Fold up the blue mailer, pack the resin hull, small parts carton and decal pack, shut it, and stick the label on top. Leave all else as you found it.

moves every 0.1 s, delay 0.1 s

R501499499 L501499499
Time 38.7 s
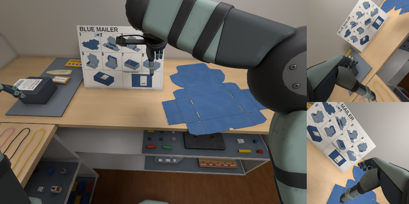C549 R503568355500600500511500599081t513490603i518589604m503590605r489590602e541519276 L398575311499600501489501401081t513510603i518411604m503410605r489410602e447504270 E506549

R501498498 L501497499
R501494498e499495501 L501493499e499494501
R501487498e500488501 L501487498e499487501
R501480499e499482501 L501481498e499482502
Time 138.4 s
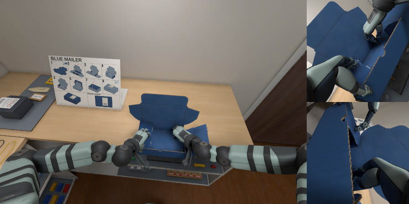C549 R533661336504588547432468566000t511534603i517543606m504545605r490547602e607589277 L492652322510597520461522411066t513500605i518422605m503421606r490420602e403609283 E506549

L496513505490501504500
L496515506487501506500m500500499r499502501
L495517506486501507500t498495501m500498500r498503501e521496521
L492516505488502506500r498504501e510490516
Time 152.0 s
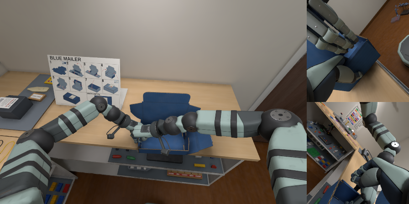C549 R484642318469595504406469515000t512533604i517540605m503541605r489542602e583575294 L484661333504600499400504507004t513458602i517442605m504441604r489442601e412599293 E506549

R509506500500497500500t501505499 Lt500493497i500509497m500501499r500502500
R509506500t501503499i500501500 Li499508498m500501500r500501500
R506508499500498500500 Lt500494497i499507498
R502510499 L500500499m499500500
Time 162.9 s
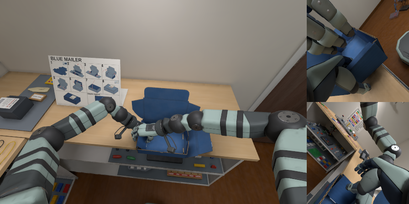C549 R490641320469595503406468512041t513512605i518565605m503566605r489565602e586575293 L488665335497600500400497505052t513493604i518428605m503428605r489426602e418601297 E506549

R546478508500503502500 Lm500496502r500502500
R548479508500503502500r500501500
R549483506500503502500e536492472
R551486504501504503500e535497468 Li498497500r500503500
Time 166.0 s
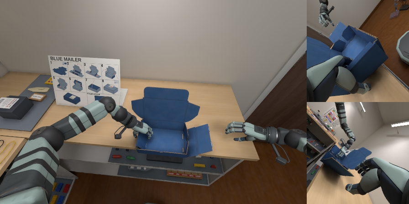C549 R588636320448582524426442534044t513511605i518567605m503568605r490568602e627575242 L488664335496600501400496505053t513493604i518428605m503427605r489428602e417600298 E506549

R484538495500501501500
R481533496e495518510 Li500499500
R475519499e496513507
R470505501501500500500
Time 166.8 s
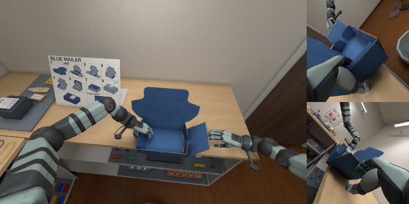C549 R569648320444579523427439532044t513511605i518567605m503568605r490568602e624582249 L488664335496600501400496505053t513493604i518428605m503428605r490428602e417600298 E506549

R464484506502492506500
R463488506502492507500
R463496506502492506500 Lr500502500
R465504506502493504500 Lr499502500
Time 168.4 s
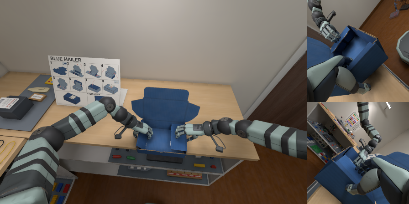C549 R537652326465593505408464514045t513510605i518568605m504567605r490568602e610575276 L488664335496600501400496505053t513493604i518428605m503428605r489427602e417600298 E506549

R495511500497500480500 Lr500502501
R496511500497500482500t500502500
R498507500498500488500
R499503500m499500500
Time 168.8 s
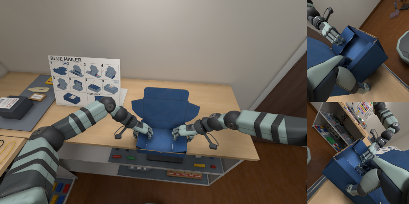C549 R537657326492600501402491515045t513510604i518568605m503567605r490568602e602568283 L488664335497600501400497505053t513493604i518428605m503428605r489427602e417600297 E506549

Rt500504500
Lm499493502
Rt500502500i500498500m500499500r500498500
R501504500t500501500i500495500m501499500r500495500 Lr501502499
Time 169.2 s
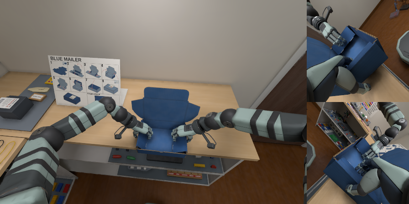C549 R537657326496600500401496515045t512510604i518568605m503568605r490568602e601567284 L488664335497600501400497505053t513493604i518428605m503427605r489428603e417600297 E506549

R501507500
R502509499t500502500i500500501r500496500 Li501500500
R503508499t501509500i500498500m500498500 Lr500502500
R504507499r500499500
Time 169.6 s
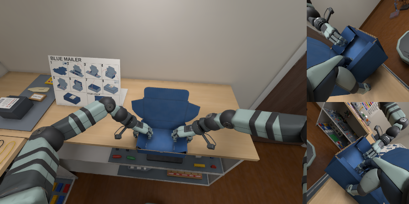C549 R537659326496600500401496515043t512510604i518565605m504567605r490563602e601568284 L488664335497600501400497505053t513493604i518428605m503427605r490428602e417600297 E506549

R504506500i500496499m500497500
R504505500t500506499i500495499m500497499r500498500
R503503499t500506499m500497499 Lm498493502
R504501499i500495500m500497500 Li499500500r499501500
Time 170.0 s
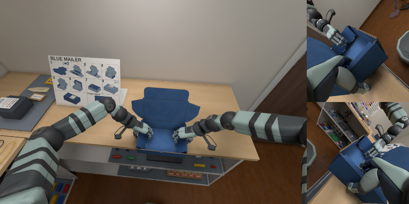C549 R538661326496600500401496515036t513516604i518563605m504565605r490563602e601569284 L488664335497600501400497505053t513493604i518428605m504427605r490428602e417600297 E506549

R504499499t500506500i500494500m500497500r500497500
R505498499t500507499 Lm499494503
R504497500t500508499i500492499m500495499r500496499 Lm499494503
R504496500t500509498i499491498m500495499r500496499
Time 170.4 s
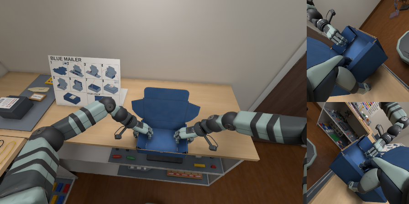C549 R540661325496600500401496515030t513520604i518562605m504563605r490561602e602569283 L488664335497600501400497505053t513493604i518428605m503428605r489428602e418600297 E506549

R503496500t500509498i499490498m500494499r500496499
R502497500t501510498i499490498m500494499r500496499
R502497500t501510498i500490498r500496499 Lm499493502
Rt501511497i500489497m500494498r500496499
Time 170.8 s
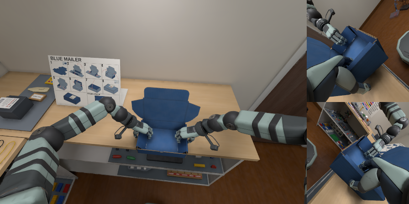C549 R540660325496600500401496515023t512523603i517559605m504560605r489559602e602568283 L489664335497600501400497505053t513493604i517428605m503428606r489428602e418600297 E506549

Rt501512497i500488497m500493499 Lr501501500
Rt501513496i500487497m500493498r501496499
Rt501515496
Rt501517495i499487496m500493498 Lm499493501
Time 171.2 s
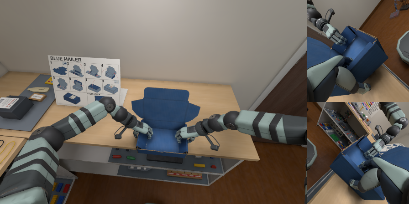C549 R541660325496600500401496515020t512524604i518557605m503558605r489557601e602568283 L489664335497600501400497505053t513493604i517428605m503428606r490427602e418600297 E506549

Rt502518494i499486496m500492498r500497500
R501498500t502519493i499485495r500496500
R501497501500500501500t502520493i500484495m501491497
R502496501t502521492r500495499 Lr499502500
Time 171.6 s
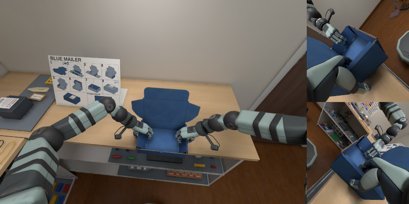C549 R541660325496600500401496515018t512525604i518556605m503557605r490556602e602568283 L488664335497600501400497505053t513493604i517427605m503427605r490427602e417600297 E506549

R502495501500500502500t502522491i499483494m500491496r500495499 Li501501500m498494502
Rt503524491m500490497r500494498
Rt503524490i499482494
Rt503525489i499481493m500490496
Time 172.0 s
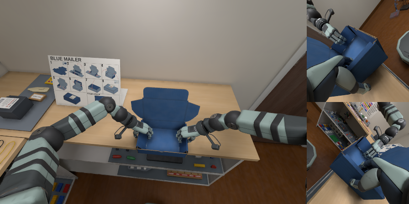C549 R541659325494600500401494515017t512526604i518555605m503556605r490556602e603568282 L488664335497600501400497505053t513493604i518427605m503427605r489427602e417600297 E506549

Rt503527488i499480493m500489496 Lm499495502
Rt503528487i499480492m500488495
R501497500t504529487
R501496500 Lr501502499
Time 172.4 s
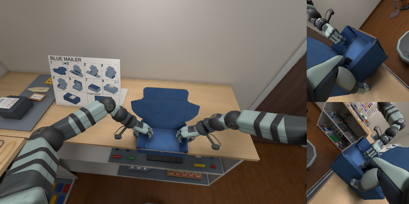C549 R541659325494600500401494515016t512526604i518554605m503555605r489555601e603568282 L488664335497600501400497505053t513493604i518428605m503427605r489428602e417600297 E506549

R501495500 Li500501501
hold
R501496500
Li499501500m499495502
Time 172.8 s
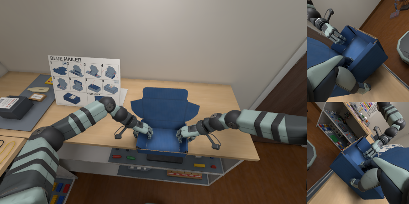C549 R541658325494600500401494515015t512527604i519554605m503555605r489555601e603567282 L489664335497600501400497505053t513493604i518428606m503428605r490428602e417600297 E506549

Lr500501500
hold
Lr500501501
hold
hold
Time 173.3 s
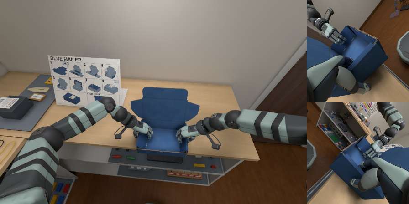C549 R541658325494600500401494515015t512527604i519554605m503555605r489555601e603567282 L489664335497600501400497505052t513493604i518428606m503428605r490427602e417600297 E506549

Ri497479491m501488495r501494499 Lr499502500
hold
hold
R501498501501501500500t505529486i504481492r500494498
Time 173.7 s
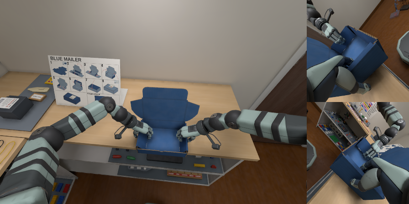C549 R541658325494600500401494515015t511526604i513554605m503555605r490555602e603567282 L489664335497600501400497505052t513493604i518428606m503428605r489428602e417600297 E506549

hold
hold
Lr501501500
Li499500499
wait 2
Li501500500
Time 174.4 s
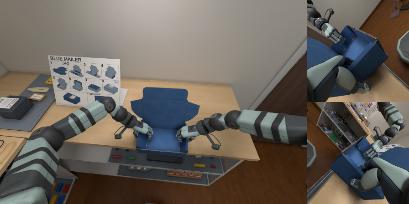C549 R541658325494600500401494515015t511526604i515553605m503554605r489554602e603567282 L489664335497600501400497505052t513493604i518428605m504428605r490428602e417600297 E506549

Lm500495502
Li501500501
R502497501
hold
Lr499501499
Lm499496501
hold
hold
Lr500502500
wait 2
Rt502516495i501490497m501494498r500497499 L498506498499501504500t500497500i500503500m499502501r500501501
R501498501t500499500i500499500m500499500r500499500 L498502499t500493500i500507500m500507500
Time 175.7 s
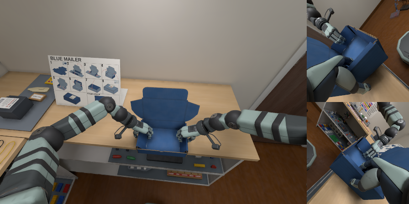C549 R541658325494600500401494515015t511526604i515553605m503555605r489554602e603567282 L489664335497600501400497505053t513493604i518428605m504427605r489427602e418600297 E506549

R501500501i500501500m500501500r500501500 L497499499499501502500t500490500i500510500m500510500
R501503501 L496496498500501500500t500495500i500505500m500511500r501500500
R500504501500500500500t500501499i500500499m500501499r500501500 L496494497500501498500t500496500i500499500m500504500
R500505501i500500499r500501500 L494495496500500496500t500501500i500501500m500500499
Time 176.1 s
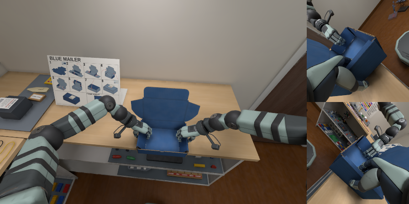C549 R541659325494600500401494515020t511524604i515556605m503557606r489557602e603567281 L488663334496600500400496507038t513485605i518434606m503435605r490427602e417599297 E506549

R500506501t500497500i499503500m500503500r500504500 L493496496500500494500t500492499i500506499m500502499r500501500
R500507501m500503500 L494497497500500494500t501481496i500513498m500507499r500503500
R500507501500500500500i499503500m500503500r500503499 L496498499t503471490i499520496m500511498r500504500
R500507501 Lt503476491i499518496r500505500
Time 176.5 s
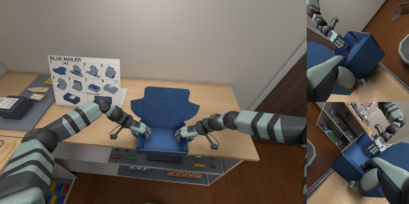C549 R540661326494600500401494515026t511521604i514560605m503561605r489561602e602569283 L486662333504600500400504507025t513474603i518437605m503436605r490429602e414600295 E506549

R500505501 L499499499500500499500t502485495m500509499
Rr500499500 Lt500496499i500508499m500505500
Ri500499500m500499500 L500499499500500500500t499504502i501502501m500501501
Rr500498500 L500499499t499506502i501499501m500499501
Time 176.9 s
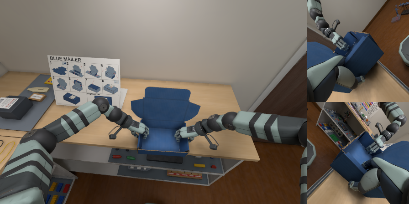C549 R540663327494600500401494515028t511521604i514561605m503562605r489562601e601570283 L486662333505600500400505507014t513470602i517444605m503443605r490433602e413600294 E506549

Rt502501500i503502500m501500500r500501501 Lt499503501m500499500r500501500
Rt502504500 Lt501491497i500507498m500504499r500503500
Lt503479491i499515495m501508497r500504499
Lt503476489i499517494m501509497r500505499
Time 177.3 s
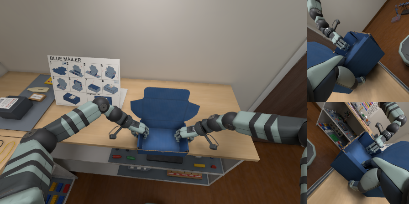C549 R540663327494600500401494515027t512522604i517562605m504562605r489563602e601570283 L486662333505600499400505507015t513471603i518444605m503443605r490435602e413600294 E506549

Rt500503499i501498500m500498499r500498500 Lt503478489i499516494m500509497r500505499
Rt502517495i500491499m500495499r500497499 Lt503479490i500513496
Rt503528489i500484497m500492498r501495499 L501498499m500505499r500503500
Rt504531486i500484495m500491497r501495499 Lt503478489i500513496m501505499r500503500
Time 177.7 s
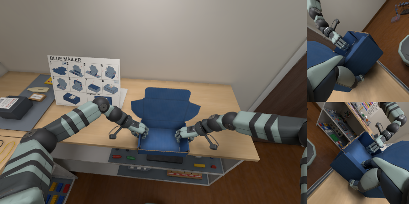C549 R541663327495600500401495515021t513525604i517558605m504560605r489561602e601570283 L485662333504600499400504507004t513467602i517450604m503450603r490440601e413600294 E506549

Rt503528487i500486496m500492498r500496499 Lt503476488i499513495m501506499r500503500
Rm500494499r500497499 Lt503474487r500503500
Ri499491497r500497500 Lr500503500
Rt502523489i499489496m500495499 Lt504474486r500503500
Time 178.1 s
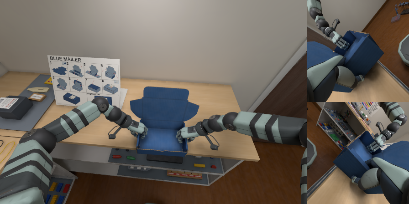C549 R542663326495600500401495515005t513534602i518550603m504552603r490556601e601570283 L485662334504600499400504507004t513468603i517452604m504451604r490444601e412600294 E506549

Rt503524488m500494498r500498500
Rr500497500 Lr500503500
R496498499
Rt503524487 Lr500502500
Rr500497499 Lr500503499
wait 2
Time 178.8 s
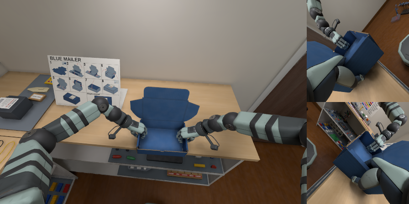C549 R542663326495600500401495515004t513534602i517549603m504551603r490553601e601570283 L485662334504600499400504507004t513468602i517452604m504451604r490449601e412600294 E506549

hold
R496499500t502519492i500494498m500496499r500498500 L503500498t502480491i500508497m499503499r500500501
R496500500t501515494i500496499m500498499r500499500 L503501498t502484493i500506498m499502499
R497501500t500512496i500498499 L503502498t501487495i500504499m500501500
R498501500t500510496i500499499m500499499e500507502 L502502499t501489496i500503499m500500499
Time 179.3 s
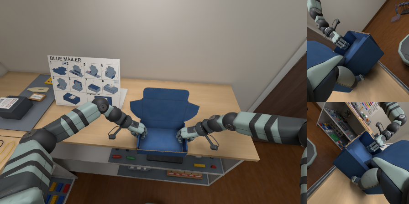C549 R541663327495600500401495515005t513533603i517550604m504551603r490553602e601571283 L485662334504600499400504507005t513468603i517451604m503451604r490449601e412600294 E506549

R498503500t500509497i500500499 L502502499t501490497
R498504500t500507498i500500501 L502502499t501491497i501502499
R499504500t499506498i500500501m500499500 L501502500t501491497m500500501
R499504500i500500501 L501502500i500501500m500499501
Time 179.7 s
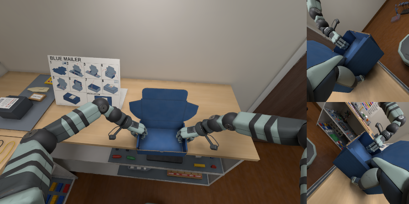C549 R541664327494600500401494515006t513532603i517551604m504552603r490553602e601572283 L485663334504600499400504507006t512469603i518451604m503450604r490450602e413600294 E506549

R499503499t500508498i500499500r500499500 Lt501490497i500502500m500501501
R499502499t500507498m500498499 L502500498m500502500
Li500504499
Li500503499
Rt501505499m500499500r500499500 Lt501487495i500504498m500502499
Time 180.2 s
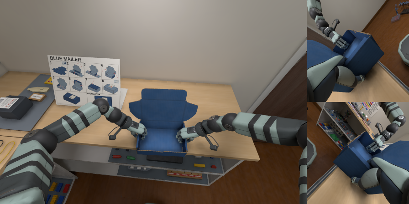C549 R541665327494600500401495515006t512532603i517551604m504552603r490553602e601572283 L485664334504600500400504507006t513469603i518450605m503450605r490449602e413600294 E506549

Rt500502500r500499500 Lt503478489i499510496m500505497r500502499
Rt500499500i500501500m500501500r500501500 Lt504471484i499514494m501507496r500503499
Lm501507497
Rt500500499i500502500m500502500r500502500 Li499515494
Ri500502500 Lm500508497
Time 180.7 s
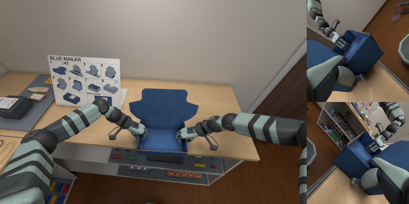C549 R541665327494600500401494515011t511529604i517552604m504553603r490554602e601572283 L485664334505600499400505507004t513467603i518451605m504450605r490450601e413600294 E506549

R500499499t501501499m500502500r500502500
R500493499
R500487499
R500484500t501503499
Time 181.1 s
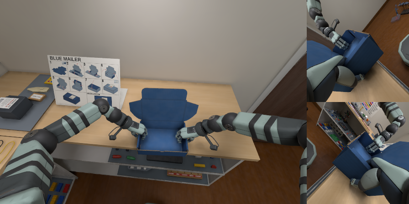C549 R541663327494600500401494515015t511527604i518554605m504555604r489556602e601572283 L485664334505600499400505507004t513467603i518451605m503450605r490450601e413600294 E506549

R500484499m500499500
R500483500t501504500r500499500
R500484500t501504500
R500490499
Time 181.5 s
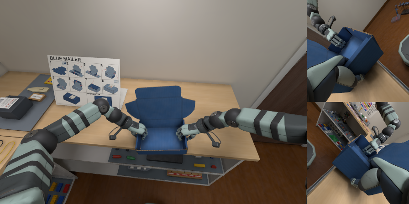C549 R541657327494600500401494515013t512529604i518554605m504556604r489557602e602567282 L485664334505600499400505507004t513467603i518451605m503451605r490450601e413600294 E506549

R500496499t501503499i500499500m500498499r500498499
hold
hold
Rt500501499m500498499
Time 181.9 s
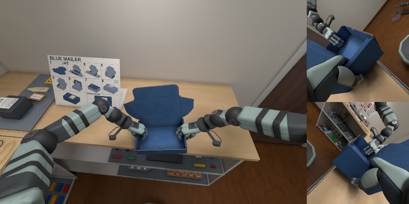C549 R541655327494600500401494515011t512531603i518554605m504555603r489556602e603566281 L485664334505600499400505507004t513467603i518451605m503451605r490451601e413600294 E506549

Rt501497501i500499501m500503502r500501500
Rt501496501i500497501
Ri500496500
Rt501510497i500494498m500498499r500499500
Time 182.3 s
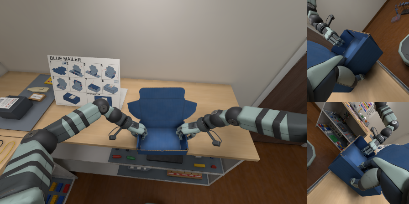C549 R541655327494600500401494515017t513527604i518555606m504557605r489557602e603566281 L485664334505600499400505507003t513466603i518451605m503451605r490450601e413600294 E506549

Rt502524491i499487495m500493498r500497499
Rt504532483i499482492m500491496r500496499
Rt504527486
Rt504524487i500484493m500494498r501497500
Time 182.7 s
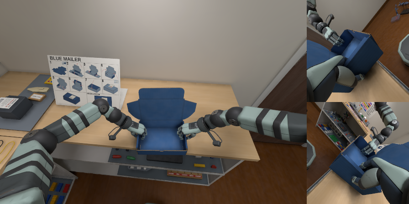C549 R542655327494600500401495515004t513535602i517550604m503553603r489555601e603566281 L485664334504600499400504507003t513467603i518451605m503451605r490450601e413600294 E506549

Rt503523488
Rr500496499
Rr500496499
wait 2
Lt501485494i499507498m500504499
Lt501500500i500501500m500501500r500501500
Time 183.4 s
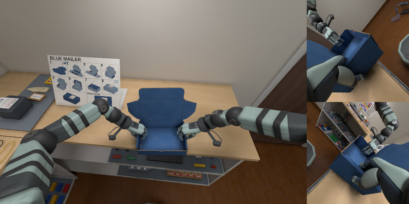C549 R541655327494600500401495515004t513535602i519550604m503552604r490554602e603566281 L485664334504600499400504507004t513467603i518451605m503451605r490450601e413600294 E506549

Lt500501500i500499500m500499500r500499500
hold
Lt500499499i500498500m500498500r500498500
Lt500499499m500498500r500498500
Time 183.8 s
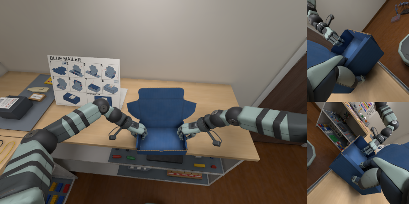C549 R541655327494600500401494515004t513535602i519550604m503552604r490554602e603566281 L485664334504600499400505507009t513471604i518449605m503450605r490450601e413600294 E506549

Lt500501499i500496500m500496500r500496500
Lm500496500r500498500
Li500497500
Li500498500m500499500
